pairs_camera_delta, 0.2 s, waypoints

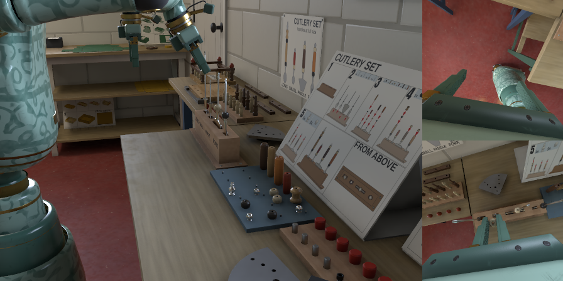R -19 -197 1149, 46 80 40, 24 32 -92, 17. L -258 -268 1422, 1 94 33, 24 32 -92, 110. Base. Camera 402, -1 -94 -33

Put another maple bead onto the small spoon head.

R: position x=+2 y=+1 z=+1 grip=-17 | L: position x=+0 y=+0 z=+0 | base forward=+0 left=+0 turn_left=+0.0
